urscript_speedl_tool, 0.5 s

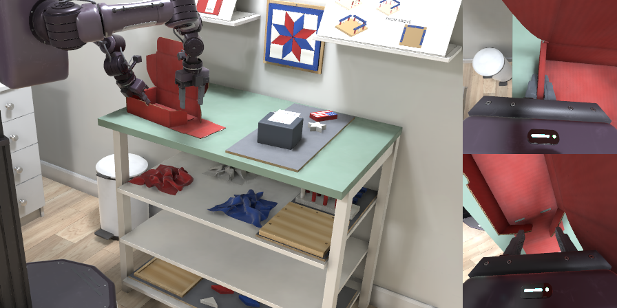R -113 650 1802, -2 100 5, 81 -1 58, 62. L -300 705 1960, 40 78 48, 77 0 -63, 9. Base. Camera 730, 2 42 91, 100 -4 0

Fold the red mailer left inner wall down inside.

speedl(in_tool([-0.032, 0.046, 0.010, -0.18, 0.94, 0.69]), a=5) # right
rq_move(175) # right
speedl(in_tool([0.000, 0.002, -0.002, 0.00, 0.00, 0.00]), a=5) # left
rq_move(237) # left
set_base([0.000, 0.000, 0.000])
